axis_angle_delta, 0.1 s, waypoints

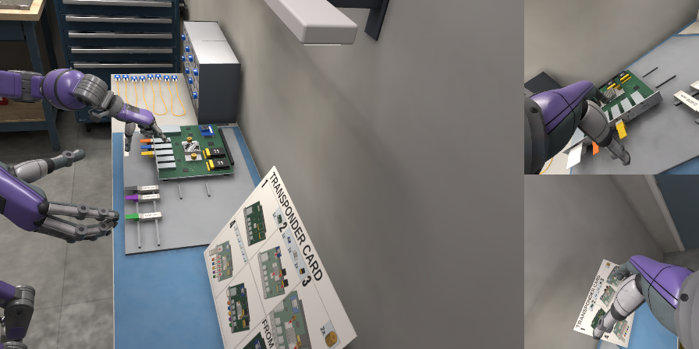R 421 -356 414, 86 43 -27, 35 -89 -30, 96, tips 15 -12 123, 21 106 124, 4 106 125, -13 107 122. L 515 235 76, 18 0 -98, -98 -1 -18, 71, tips 15 12 123, 15 -105 124, 6 -43 77, -10 -40 66. Base. Camera 487 -845 815, 28 74 -61, 96 -27 11

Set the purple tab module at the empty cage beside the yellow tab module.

right position: 0.0 0.0 0.0; rotation: 0.05 0.97 -0.25 0.1
left position: 0.0 -0.1 0.3; rotation: 0.59 0.22 -0.78 1.6; gripper: 6.7; thumb: 0.0 -0.5 0.1; index: 0.0 0.5 0.1; middle: 0.0 0.0 -0.2; ring: 0.0 0.0 0.0
base: 0.0 0.0 0.0
